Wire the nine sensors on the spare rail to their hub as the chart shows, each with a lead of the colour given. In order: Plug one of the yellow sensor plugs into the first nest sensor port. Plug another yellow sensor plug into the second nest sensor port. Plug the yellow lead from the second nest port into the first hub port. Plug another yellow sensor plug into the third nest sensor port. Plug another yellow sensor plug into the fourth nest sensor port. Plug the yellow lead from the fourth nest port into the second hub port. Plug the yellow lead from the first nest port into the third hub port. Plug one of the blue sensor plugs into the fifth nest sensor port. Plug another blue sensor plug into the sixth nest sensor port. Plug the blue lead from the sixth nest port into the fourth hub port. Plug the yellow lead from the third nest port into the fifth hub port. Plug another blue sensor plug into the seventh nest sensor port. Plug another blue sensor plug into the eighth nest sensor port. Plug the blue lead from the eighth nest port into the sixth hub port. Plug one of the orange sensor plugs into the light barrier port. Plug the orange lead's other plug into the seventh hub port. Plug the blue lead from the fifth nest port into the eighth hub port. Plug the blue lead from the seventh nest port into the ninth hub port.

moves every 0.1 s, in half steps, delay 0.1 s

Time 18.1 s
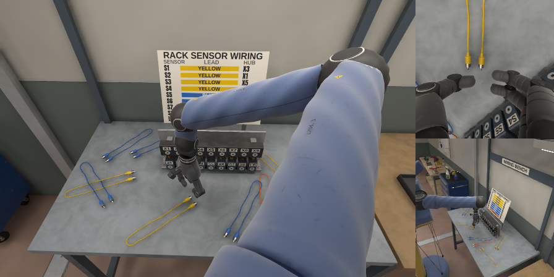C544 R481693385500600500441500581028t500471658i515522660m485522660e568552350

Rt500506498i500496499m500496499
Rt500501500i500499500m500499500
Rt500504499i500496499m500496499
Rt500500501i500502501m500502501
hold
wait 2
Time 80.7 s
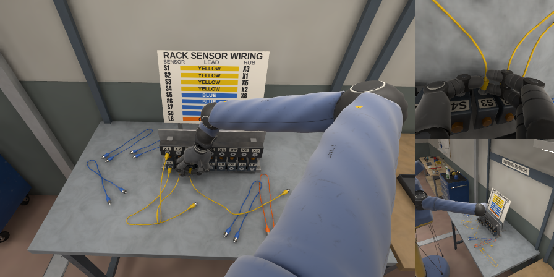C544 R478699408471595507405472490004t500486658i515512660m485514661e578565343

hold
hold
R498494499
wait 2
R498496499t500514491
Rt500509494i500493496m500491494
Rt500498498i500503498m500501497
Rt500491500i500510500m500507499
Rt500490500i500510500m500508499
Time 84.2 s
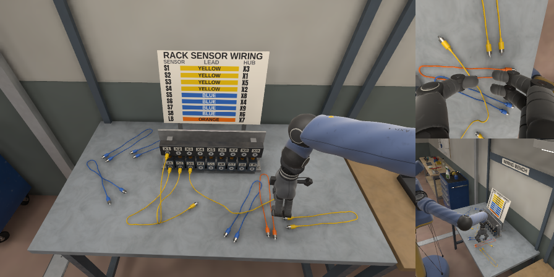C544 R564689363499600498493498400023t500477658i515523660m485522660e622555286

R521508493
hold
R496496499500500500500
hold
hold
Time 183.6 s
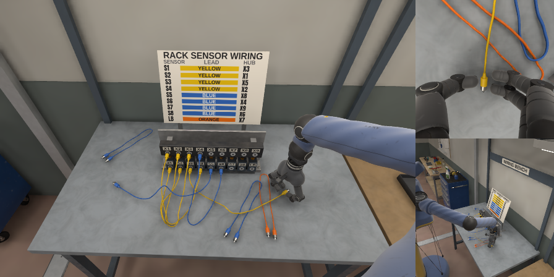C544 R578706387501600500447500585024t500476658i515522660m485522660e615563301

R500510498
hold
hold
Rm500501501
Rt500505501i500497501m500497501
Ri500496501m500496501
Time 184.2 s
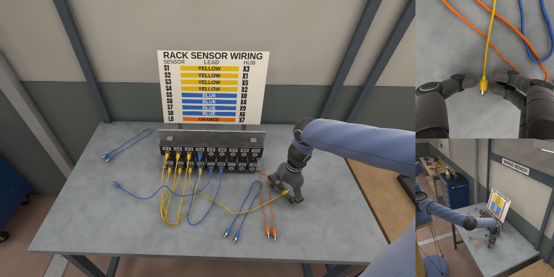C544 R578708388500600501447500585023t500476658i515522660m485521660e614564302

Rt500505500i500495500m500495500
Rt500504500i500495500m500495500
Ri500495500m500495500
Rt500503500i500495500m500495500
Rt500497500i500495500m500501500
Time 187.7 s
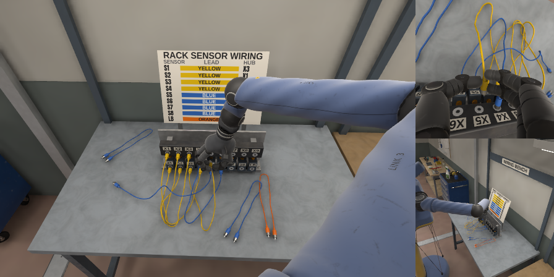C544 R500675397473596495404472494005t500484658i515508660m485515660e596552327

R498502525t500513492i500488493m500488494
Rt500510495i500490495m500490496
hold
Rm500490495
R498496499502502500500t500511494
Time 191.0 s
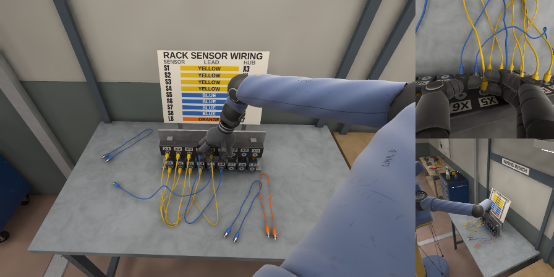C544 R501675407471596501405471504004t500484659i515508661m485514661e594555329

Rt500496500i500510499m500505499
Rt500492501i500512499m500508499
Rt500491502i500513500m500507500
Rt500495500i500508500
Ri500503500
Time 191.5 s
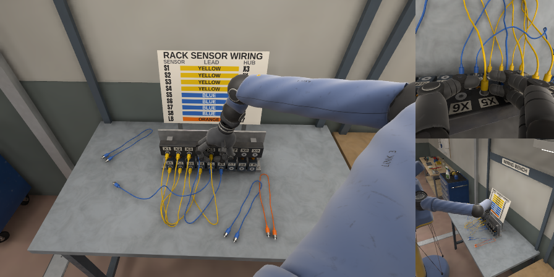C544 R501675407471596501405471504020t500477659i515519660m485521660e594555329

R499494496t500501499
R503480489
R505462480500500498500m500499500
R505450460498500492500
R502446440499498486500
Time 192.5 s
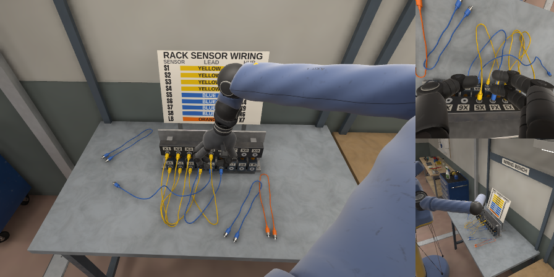C544 R503661386485599499402485487023t500477658i515522660m485522660e597543324

R508518449499426494500
R507520451501426496500e495496505
R505520452501426498500e497494503
R504522450503428497500e495498503
R504524450503428497500
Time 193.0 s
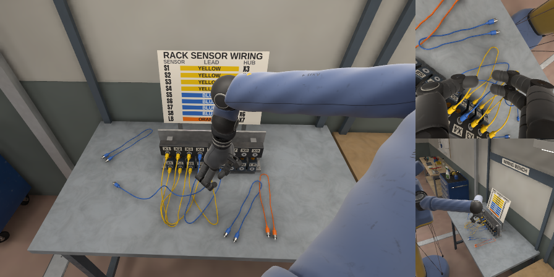C544 R506666373492599492432489428023t500477658i515522660m485522660e597542324

R507526451503428497500
R507530451504426499500
R507532451504426499500e503510497
R506534449504428499500e503508497
R504534450504428501500e508514492
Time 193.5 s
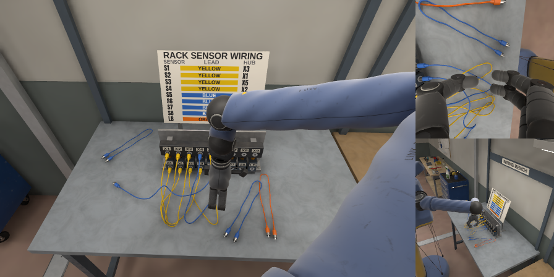C544 R508675360499600494493494400023t500477658i515522660m485522660e597543324

R506538449504428501500e517520486
R508540449502428501500e527542477
R509540451503428503500e533558467
R508538455503432503500
R506534457503440503500
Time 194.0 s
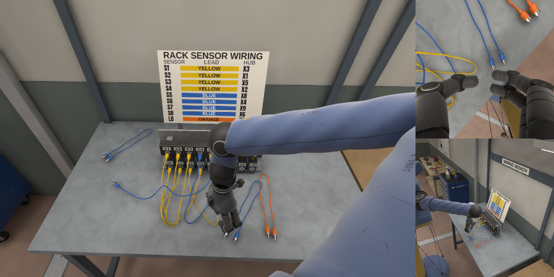C544 R510686347501600498557497418023t500477658i515522660m485522660e601551321

R503524468502454501500
R501514477502470501500
R499504488500486502500
R499500496500496500500
hold
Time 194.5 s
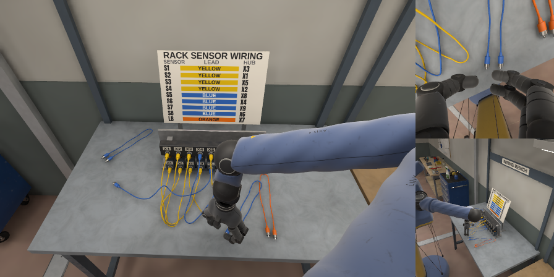C544 R512692340500600500583500444023t500477658i515522660m485522660e604556317

hold
R493512487e508524490
R488528478500502500500e508548490
R486546468500504500500
R484552469
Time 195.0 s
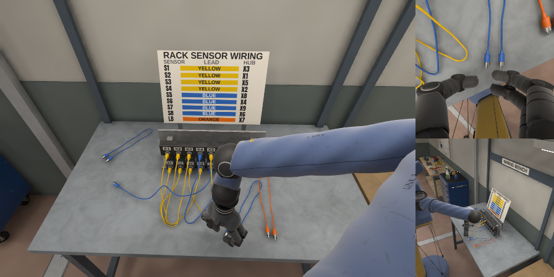C544 R511695338500600499583500444023t500477658i515522660m485522660e604561317

R488546478
R493536489
R503520503
R512510514
R516502523
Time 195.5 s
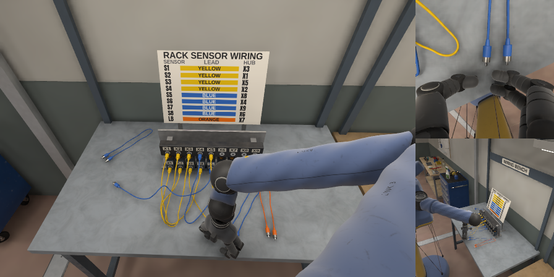C544 R509707335500600499582499443023t500477658i515522660m485522660e602569319

R516498525
R517498527
R519498526
R518498524e511492487
R518498524i500500501e511494487
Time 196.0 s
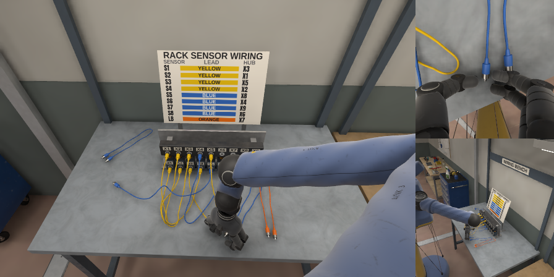C544 R514707342500600499582500443023t500477658i515522660m485522660e604568316

R516500523e510496489
R513504518e506500492
R506502509
hold
R498500499
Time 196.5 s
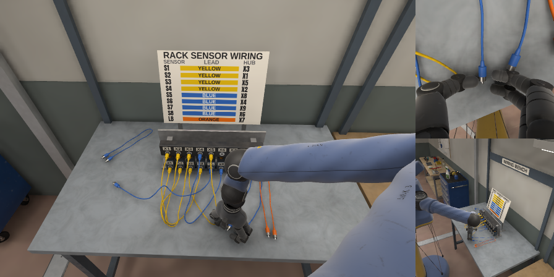C544 R518708347500600499582500443022t500477658i515522660m485522660e605567315

hold
Rt500499501
hold
R498500500
R504498507500494500500i500501501
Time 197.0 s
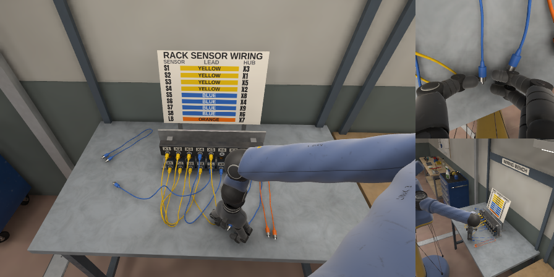C544 R518708347500600500582500443022t500477658i515522660m485522660e605567315

R508498515500490502500
R509498518500490502500
R509498518500490500500
R508500517500490500500
R505500513500490500500
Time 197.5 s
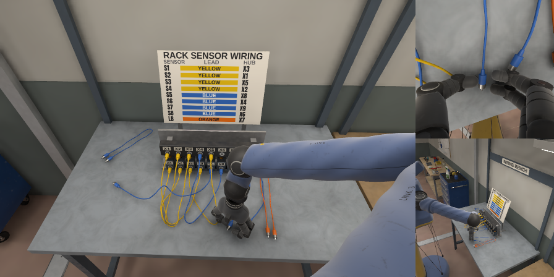C544 R520708351500600500586500449023t500476659i515522660m485522660e606566315

hold
R500500500i500501500
hold
hold
R498500499
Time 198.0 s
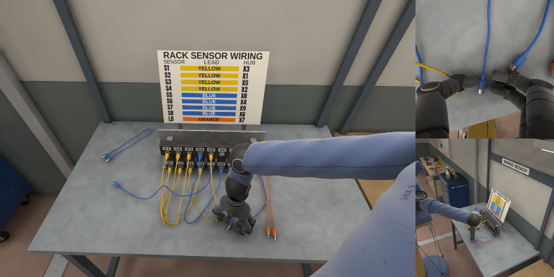C544 R521708353500600500588500453023t500476659i515522660m485522660e606566315

hold
Rt500505500i500495500m500495500
R496498499500498500500
R496498501500496500500m500495500
R496498501502494500500t500503500i500495500m500495500
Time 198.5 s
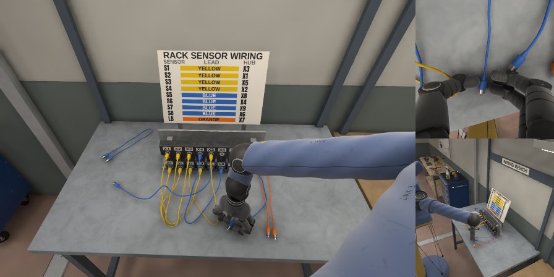C544 R521708353500600500588500453016t500480658i515519660m485518660e606566315

Rt500503500i500495500m500495500
R497498497500498500500t500503500i500495500m500495500
Rt500498500i500495500m500501500
Ri500495500
R498500499i500498500
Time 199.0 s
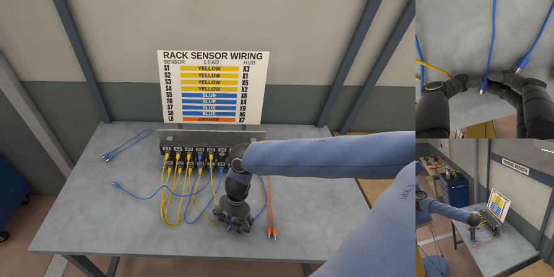C544 R521708354500600500590500456009t500482659i515513660m485514660e605566315

Rt500506498i500497498m500494498
Rt500512495i500494496m500490496
Rt500516492i500490494m500487494
Rm500487494
Rt500514492i500489494
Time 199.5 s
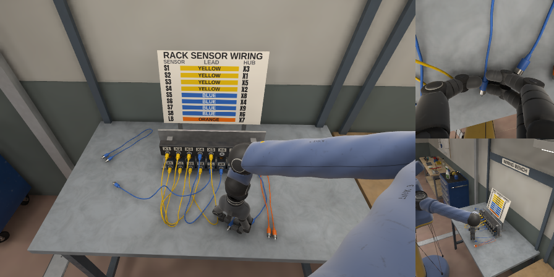C544 R521708354500600500590500456005t500484658i515511659m485513660e605566315

R498488499
R498470499
R498444499t500514492m500487493e511472487
R498422500e513460485
R505406503e517454475
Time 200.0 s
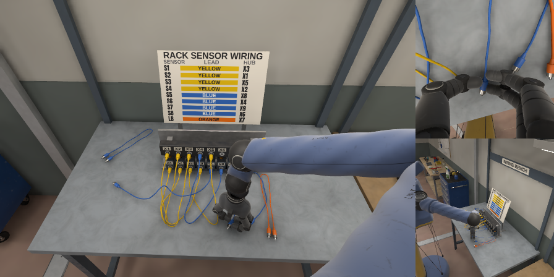C544 R521702354500600500590500456005t500484658i515511659m485513660e606563314

R514392509e521450468
R522382513e527448458
R529372520e526450455
R534370521500500502500e529454443
R537364524501500506500e535456432
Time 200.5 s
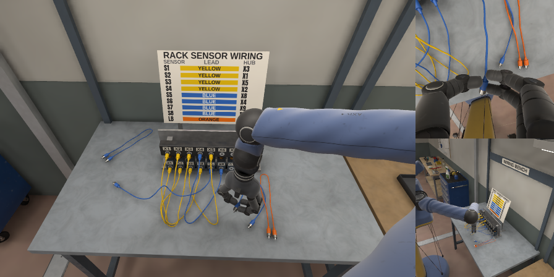C544 R526674357499600501590501456005t500485658i515511660m485513660e612550305

R539364524504500509500e537470423
R540368521505502513500e539482414
R540368521511502518500e542494401
R540368521514500523500e542508393
R540366519519500528500e538520386
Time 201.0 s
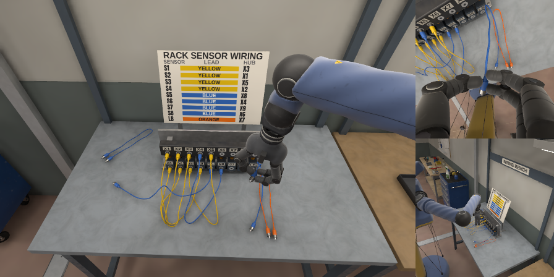C544 R536639363489599507589513456005t500485658i515511660m485513660e623542282

R537366518522500530500e536530386
R535366516524500531500e530540394
R530366515524500531500e522538406
R523366511524502531500
R514364507524502529500
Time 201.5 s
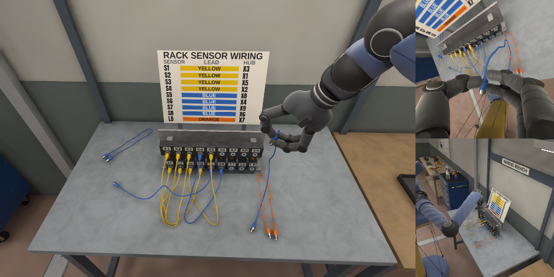C544 R546604368463589526581544462005t500485658i515511660m485513660e631549255

R509372502521500526500
R502384500517500520500
R500406500512500516500
R498430500505498511500
R498458499500498508500
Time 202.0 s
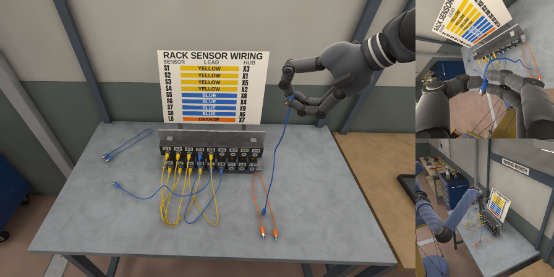C544 R548572370447575540570566471005t500485658i515511660m485513660e633554244

hold
hold
R497496497
hold
hold
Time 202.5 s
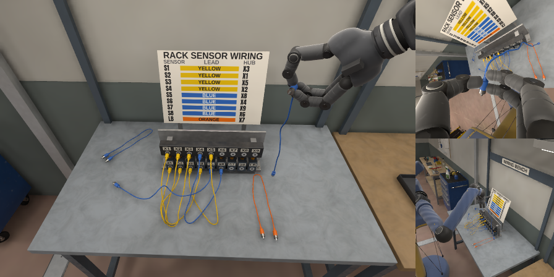C544 R548568370444573539567568471005t500485658i515511660m485513660e633553244

hold
hold
R495496497
hold
hold
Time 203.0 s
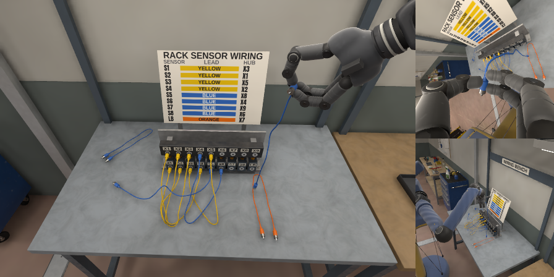C544 R548567370444573539567568471005t500485658i515511660m485513660e633553245

hold
R501490506493512504500
R506482517485526508500
R522474530482534511500
R538470536484536510500
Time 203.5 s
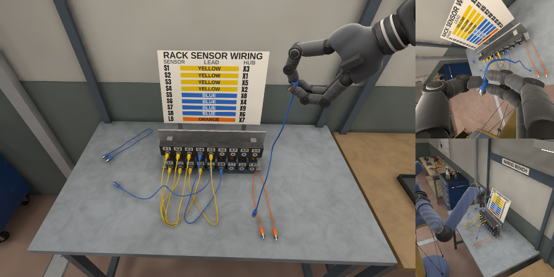C544 R549566372445573540562568462005t500485658i515511660m485513660e632552246

R547474540486534510500
R549478542486534510500
R554484544485536506500e495478520
R558488545484538504500e495474520
R575494554486540501500
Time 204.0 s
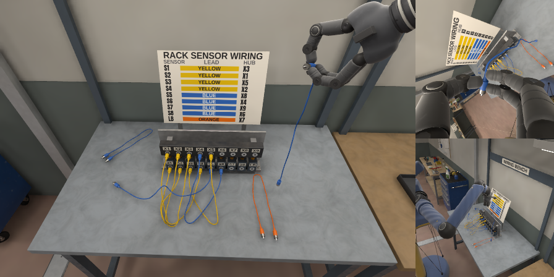C544 R562561383451575546539565435004t500485658i515511660m485513660e631547252

R586500559487540499500
R588500559489542498500
R581496554491542496500
R572492548491542496500
R560490545493542498500
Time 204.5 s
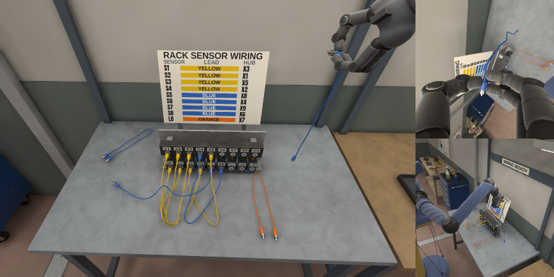C544 R585560399468580551510557418004t500485658i515511660m485513660e629540260

R557494542494542499500e490474525
R557502542494542499500e490468517
R557510540496542501500
R552522537499542504500
R538534528500540510500
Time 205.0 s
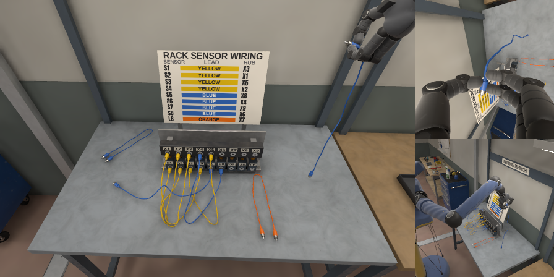C544 R602561412486583554478551417004t500485658i515511660m485513660e626533267

R519542512500536516500
R489552470497532523500
R462566427493526529500
R448574404491522531500
R442582399492520533500
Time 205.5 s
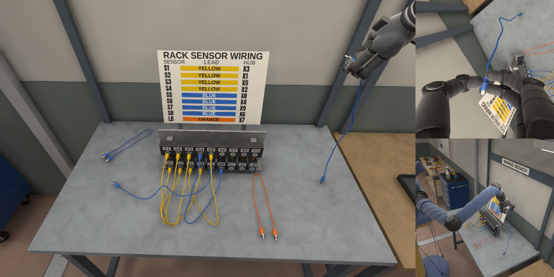C544 R604575409488583555445540427004t500485658i515511660m485513660e629541262

R439586402491520531500
R438588404489518530500
R434588405486518528500
R434590405484518527500
R432592407479520524500
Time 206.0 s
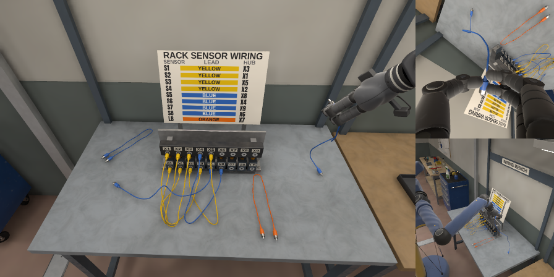C544 R588598384476583551423516438004t500485658i515511660m485513660e633559240

R430594414476520520500
R422600433470522513500
R418604450463522509500
R415602473461522501500
R419596489461522493500
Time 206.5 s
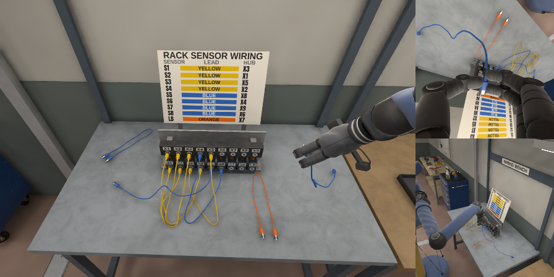C544 R569625364473589536411491455004t500485658i515511660m485513660e633562235

R421586499464522488500e481446634
R427574505470520487500e472442639
R434566510474518486500e464450639
R433574514476518487500
R428582524479518491500
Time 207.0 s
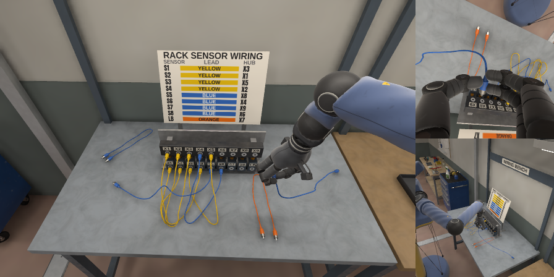C544 R550649364487598511403489477004t500485658i515510659m485513660e627548271

R426592535483518496500
R427598545486514503500
R434598557491508515500e455532587
R442596568496504526500e464546562
R458586574500502527500e470552546
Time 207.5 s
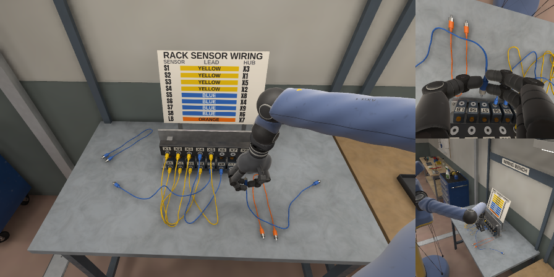C544 R531675375487599496401487493004t500485658i515510659m485513660e612550305

R471574575501502522500e472548544
R481556573504502516500
R489546566504500509500
R498532558
R503522547
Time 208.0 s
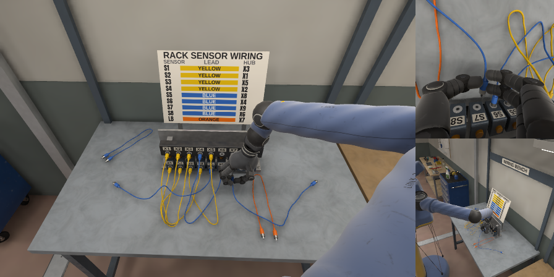C544 R523695394471596494404471494004t500485658i515510659m485513660e602560319

R503512530
R501502512
hold
hold
hold
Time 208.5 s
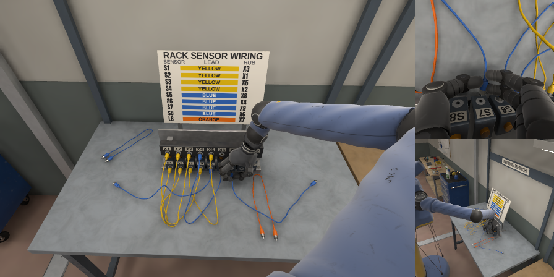C544 R523699401471596496405470494004t500485658i515510659m485513660e599563323

hold
hold
R500496500
hold
hold
hold
